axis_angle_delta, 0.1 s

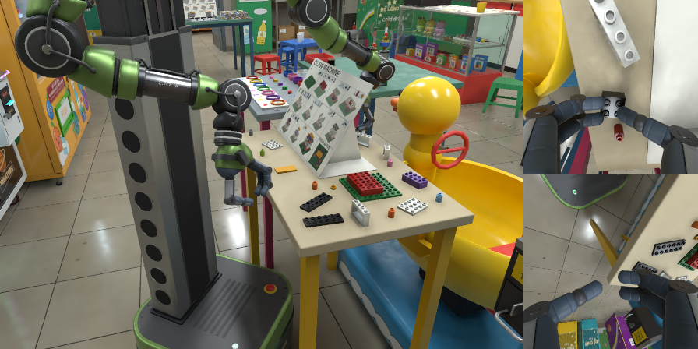R 261 -151 84, 40 15 -90, 28 92 27, 19, tips 0 -19 130, 12 17 131, -12 17 131. L 332 515 20, 0 0 -100, -87 -49 0, 15, tips 0 16 129, 12 -16 130, -12 -16 130. Base. Camera 605 -820 542, -39 80 -46, 90 43 -3

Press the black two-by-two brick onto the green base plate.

right position: 0.0 0.0 0.0; gripper: 1.9; thumb: 0.0 0.0 0.0; index: 0.0 0.0 0.0; middle: 0.0 0.0 0.0
left position: 0.0 0.0 0.3; gripper: 1.2; thumb: 0.0 0.1 0.0; index: 0.0 0.1 0.0; middle: 0.0 0.1 0.0
base: 0.0 0.0 0.0
